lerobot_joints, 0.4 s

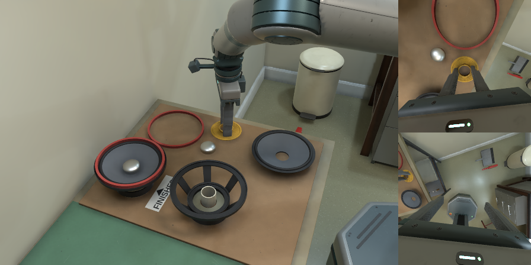R joints 115 12 -85 94 -65 98 -95, 521 31 351, 0 0 -100, 0 -100 0, 128. L joints -56 124 26 105 -78 53 -93, 540 465 24, 0 0 -100, 80 -60 0, 40. Torso joints 653. Base. Camera -43 1068 729, 57 -49 -65, -67 -74 -2
{"right_j1.pos": 114.7, "right_j2.pos": 12.2, "right_j3.pos": -84.6, "right_j4.pos": 93.7, "right_j5.pos": -65.0, "right_j6.pos": 98.4, "right_j7.pos": -95.5, "right_grip.pos": 100, "left_j1.pos": -55.7, "left_j2.pos": 123.8, "left_j3.pos": 25.6, "left_j4.pos": 104.8, "left_j5.pos": -78.3, "left_j6.pos": 52.8, "left_j7.pos": -93.0, "left_grip.pos": 31, "t1.pos": 652.8, "forward.pos": 0.0, "left.pos": 0.0, "turn_left.pos": 0.0}

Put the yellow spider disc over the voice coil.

{"right_j1.pos": 114.8, "right_j2.pos": 12.1, "right_j3.pos": -84.6, "right_j4.pos": 93.7, "right_j5.pos": -65.0, "right_j6.pos": 98.4, "right_j7.pos": -95.4, "right_grip.pos": 100, "left_j1.pos": -43.7, "left_j2.pos": 116.1, "left_j3.pos": 22.3, "left_j4.pos": 106.4, "left_j5.pos": -76.1, "left_j6.pos": 62.3, "left_j7.pos": -99.8, "left_grip.pos": 29, "t1.pos": 652.8, "forward.pos": -0.1, "left.pos": 0.1, "turn_left.pos": 0.0}
